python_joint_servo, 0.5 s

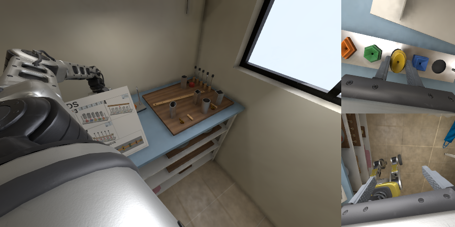R joints -4 131 43 130 -36 86 -124, 250 -205 405, 0 0 -100, 0 -100 0, 110. L joints 95 87 -134 49 -54 73 -149, 240 665 69, -4 -24 -97, -98 18 0, 36. Torso joints 458. Base. Head 43 44. Camera 100 56 536, 53 49 -69, 68 -73 0
right.servo_j([-0.066, 2.291, 0.751, 2.266, -0.637, 1.506, -2.165])
right.gripper.move(0.110)
left.servo_j([1.653, 1.520, -2.337, 0.856, -0.934, 1.282, -2.596])
left.gripper.move(0.036)
torso.move(0.458)
base.move(0.000, 0.000, 0.000)
head.move(0.751, 0.760)

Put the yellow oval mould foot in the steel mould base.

right.servo_j([-0.064, 2.292, 0.752, 2.261, -0.634, 1.511, -2.166])
left.servo_j([1.568, 1.518, -2.253, 0.852, -0.936, 1.279, -2.596])
left.gripper.move(0.025)
torso.move(0.456)
